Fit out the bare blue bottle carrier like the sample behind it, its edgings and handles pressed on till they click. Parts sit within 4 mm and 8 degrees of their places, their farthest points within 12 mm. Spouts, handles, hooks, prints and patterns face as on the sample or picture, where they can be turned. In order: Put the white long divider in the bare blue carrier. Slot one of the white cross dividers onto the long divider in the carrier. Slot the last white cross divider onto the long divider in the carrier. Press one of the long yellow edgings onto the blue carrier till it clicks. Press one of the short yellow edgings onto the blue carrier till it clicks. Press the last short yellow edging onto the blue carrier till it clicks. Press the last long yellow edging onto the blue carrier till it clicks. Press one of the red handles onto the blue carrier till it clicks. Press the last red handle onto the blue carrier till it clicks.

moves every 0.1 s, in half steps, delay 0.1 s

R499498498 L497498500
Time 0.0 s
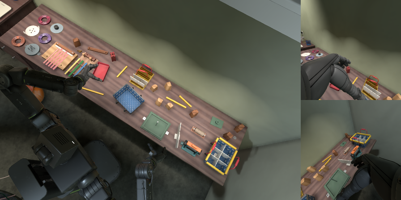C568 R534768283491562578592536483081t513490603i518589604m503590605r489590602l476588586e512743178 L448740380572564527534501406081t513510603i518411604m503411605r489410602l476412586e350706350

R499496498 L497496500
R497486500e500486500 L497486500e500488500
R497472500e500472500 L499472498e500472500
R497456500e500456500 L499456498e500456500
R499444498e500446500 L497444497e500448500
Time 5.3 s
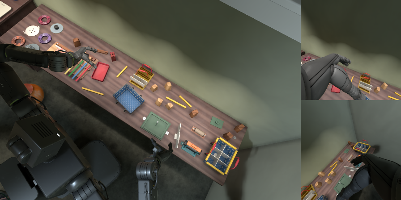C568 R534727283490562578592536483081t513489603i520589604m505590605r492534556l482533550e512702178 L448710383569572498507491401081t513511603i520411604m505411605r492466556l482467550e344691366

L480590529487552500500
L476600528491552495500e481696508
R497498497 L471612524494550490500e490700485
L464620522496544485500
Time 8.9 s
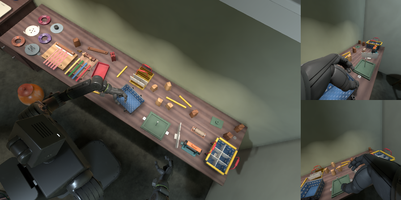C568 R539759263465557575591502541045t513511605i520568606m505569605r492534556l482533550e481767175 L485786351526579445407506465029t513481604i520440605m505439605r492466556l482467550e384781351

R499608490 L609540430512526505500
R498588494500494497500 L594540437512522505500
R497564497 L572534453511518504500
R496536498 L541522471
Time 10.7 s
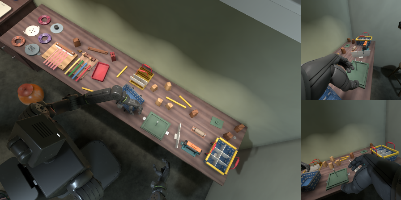C568 R539777261463557573589500545046t513510605i520568606m505569605r492534556l482533550e474772178 L504794339515585449402505480029t513481604i520440605m505439605r492466556l482467550e404781348

B517484493
B527473488
B536465484
B543459481
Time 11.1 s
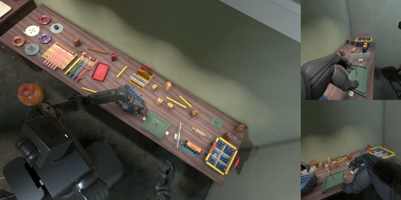C568 R551776257466557574591500542046t513510605i520568606m505569605r492534556l482533550e485772175 L519794336513584448402505483029t513481604i520440605m505439605r492466556l482467550e420781348

R506502498 B547456480
B547455479
B545457480
B540461482
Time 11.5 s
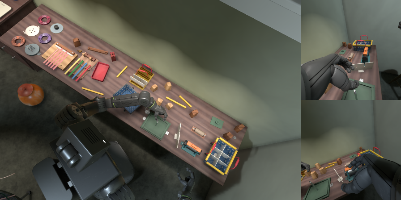C568 R579777247470557576593501537046t513510605i520568606m505569605r492534556l482533550e507772170 L551794328510585448401505489029t513481604i520440605m505439605r492466556l482467550e452781346

B534468486
B525476489
B515486493
hold
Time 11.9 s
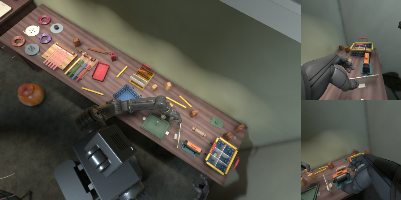C568 R594777240472557577594501533046t513510605i520568606m505569605r492534556l482533550e519772166 L569794322508585447400504493029t513481604i520440605m505439605r492466556l482467550e470781344

hold
hold
hold
hold
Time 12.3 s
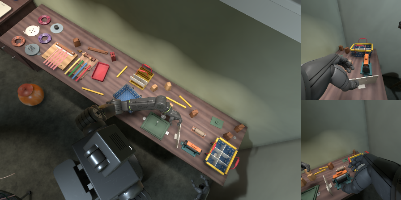C568 R592776241473557577594500533046t513510605i520568606m505569605r492534556l482533550e519772166 L567794322508585447400505493029t513481604i520440605m505439605r492466556l482467550e470781344

hold
hold
hold
hold
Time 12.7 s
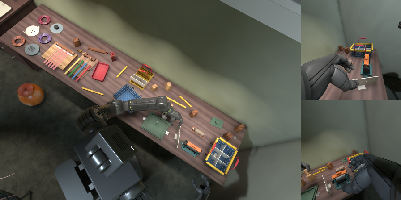C568 R594777240472557577594500533046t513510605i520568606m505569605r492534556l482533550e519772166 L569794322508585447400505493029t513481604i520440605m505439605r492466556l482467550e470781344

hold
hold
L511502491504510502500
L525508480510518502500
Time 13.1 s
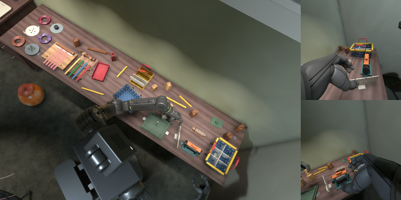C568 R594777240472557577594500533046t513510605i520568606m505569605r492534556l482533550e519772166 L569794322507585448400505494029t513481604i520440605m505439605r492466556l482467550e471781344

L546530459514528504500
L563554445514530504500e582468492
L562582446514528504500e576462497
L548600460513522503500e562470493
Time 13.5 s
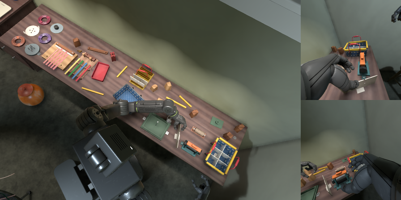C568 R594777240472557577594500533046t513510605i520568606m505569605r492534556l482533550e519772166 L578802314497589454401502511029t513481604i520440605m505439605r492466556l482467550e483776342

L526596478510516502500
L511580491506512501500
L500548497
hold
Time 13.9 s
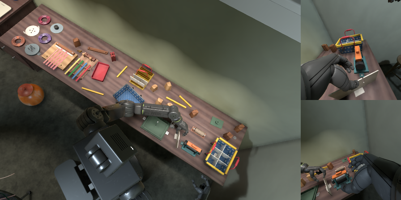C568 R594777240472557577594500533046t513510605i520568606m505569605r492534556l482533550e519772166 L581817311492590458402500519029t513481604i520440605m505439605r492466556l482467550e488774340

L497506500
hold
hold
hold
hold
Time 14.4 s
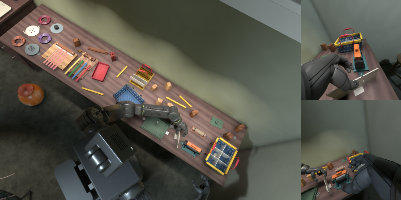C568 R594777240472557577594500533046t513510605i520568606m505569605r492534556l482533550e519772166 L581818311492590458402500519029t513481604i520440605m505439605r492466556l482467550e488774339

L498524501t500497500i500502500m500503500
L501548502t500495500i500504500m500505500
L501562502501498502500t500495500i500504500m500505500
L501554502t500496500i500504500m500505500
L498534501t500496500i500504500m500505500
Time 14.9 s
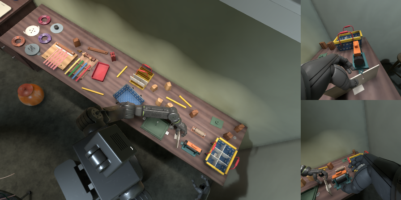C568 R594777240472557577594500533046t513510605i520568606m505569605r492534556l482533550e519772166 L582825311492590458402499519020t513477604i520443605m505444605r492466556l482467550e490775336

L497516500502500499500t500496500i500504500m500505500
Lt500496500i500504500m500505500
Lt500496500i500505500m500505500
Lt500496500i500505500m500505500
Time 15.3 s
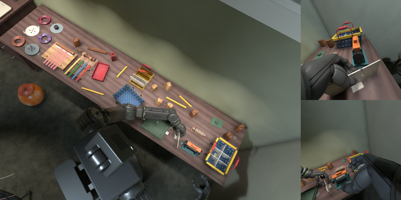C568 R594777240472557577594500533046t513510605i520568606m505569605r492534556l482533550e519772166 L582828311492591459402500519011t513472604i520448605m505450605r492466556l482467550e490775335

Lt500496500i500505500m500505500
Lt500496500i500505500m500506500
Lt500495500i500505500
Lt500499500i500505500m500501500
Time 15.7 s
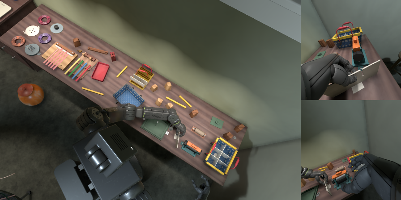C568 R594777240472557577594500533046t513510605i520568606m505569605r492534556l482533550e519772166 L582828311492591459402500519001t513469605i520454605m505455606r492466556l482467550e490775335

L497498503t500495498i499501499m500502498
Lt501490496i499502498m500505497r500500498l500500498
Lt501487494i499503497m499506496
Lt501488496i499504498m499506497r500500497l501500498
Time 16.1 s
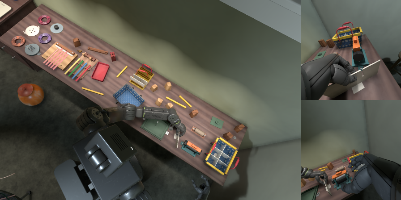C568 R594777240472557577594500533046t513510605i520568606m505569605r492534556l482533550e519772166 L582828312492591459402500519000t513467604i520455605m506456605r492466555l482467549e490775335

Li499506498l501499498
Lm500506497r500500498
L497498500r500500498l500500498
L496498498
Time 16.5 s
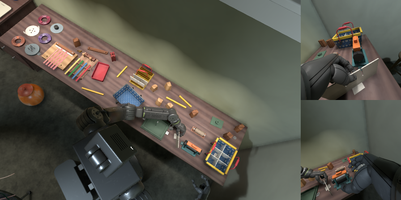C568 R594777240472557577594500533046t513510605i520568606m505569605r492534556l482533550e519772166 L582828312492591459402500519000t513467604i520455605m505456605r492466552l482466547e490775335

Lr500500498l500500498
hold
Lr500500498l500499498
hold
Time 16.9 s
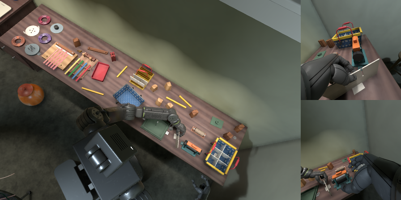C568 R594777240472557577594500533046t513510605i520568606m505569605r492534556l482533550e519772166 L582828311492591459402500519000t513467604i520455605m506456605r492466549l482466544e490776335

hold
L497470500499498498500i499505498r500499498l500499499
L494438502499494498500
L485402510496486498500
L470384520493480501500
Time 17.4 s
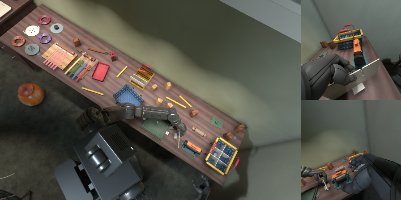C568 R594777240472557577594500533046t513510605i520568606m505569605r492534556l482533550e519772166 L581820312494591458401500515000t513467604i520455605m506456605r492465547l482465543e487776338

L450380534487476500500
L433386545484474500500r500499500
L417400556480474498500
L406412563477474498500
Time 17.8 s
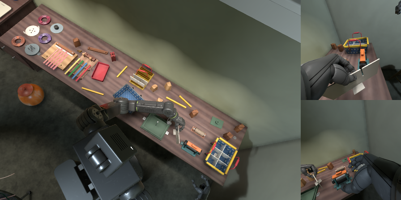C568 R594777240472557577594500533046t513510605i520568606m505569605r492534556l482533550e519772166 L572801318501587451400502500000t513467604i520455605m506456605r492465547l482465543e475777347

L397426570477476498500
L391436575479476497500
L387448576482478497500
L384458579485478497500
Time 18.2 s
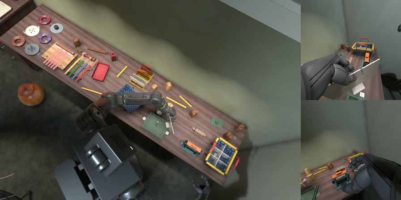C568 R594777240472557577594500533046t513510605i520568606m505569605r492534556l482533550e519772166 L555789330511581442401503485000t513467604i520455605m506456605r492465547l482465543e455776355

L382466580489480496500
L380474581493480498500
L379482580496478498500
L379488580500478500500
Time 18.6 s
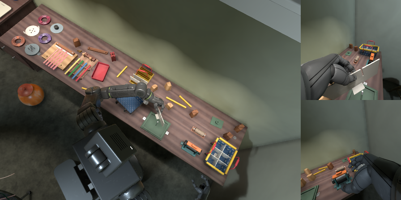C568 R593777241472557577594500533046t513510605i520568606m505569605r492534556l482533550e519772166 L536784344520578440404504472000t513467604i520455605m506456605r492465547l482465543e432770359

L379496580504478502500
L381500579508478504500
L382508577512476505500
L382516577516474507500
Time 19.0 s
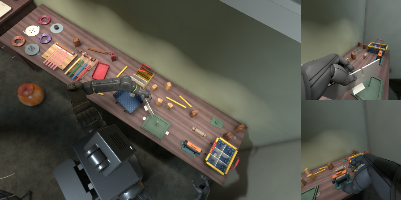C568 R593777241472557577594500533046t513510605i520568606m505569605r492534556l482533550e519772166 L517784358527580446409504460000t513467604i520455605m506456605r492465547l482465543e410758358

L384528576519474507500
L387538574522470510500
L395554567520468512500
L408566558519466513500
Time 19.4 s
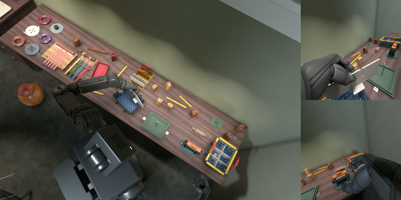C568 R593777241472557577594500533046t513510605i520568606m505569605r492534556l482533550e519772166 L498790370531586460416505446000t513467604i520455605m506456605r492465547l482465543e396755347

L434572542515468508500
L459566526509474505500
L479548512505482503500
hold
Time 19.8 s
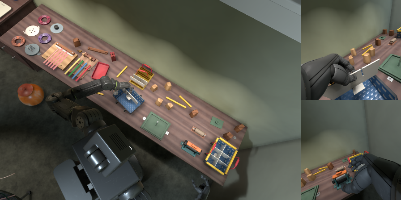C568 R593777241473557577594500533046t513510605i520568606m505569605r492534556l482533550e519772166 L490800376534590471426506433000t513467604i520455605m506456605r492465547l482465543e392759338

L496508501
hold
hold
hold
L499522498501500502500
